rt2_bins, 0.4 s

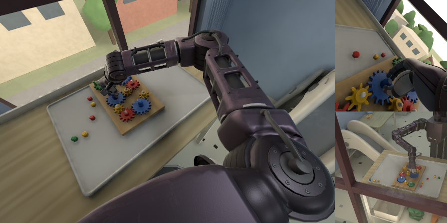R 523 44 71, 0 0 -100, 82 58 0, 20, tips 13 23 104, 20 55 105, 5 55 105, -8 33 55, -18 33 50. Base. Camera 113 -29 493, 47 -21 -86, -41 -91 0

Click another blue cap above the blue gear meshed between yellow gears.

0 128 128 132 128 128 128 216 128 130 128 128 126 127 128 126 127 128 128 128 128 128 128 128 128 128
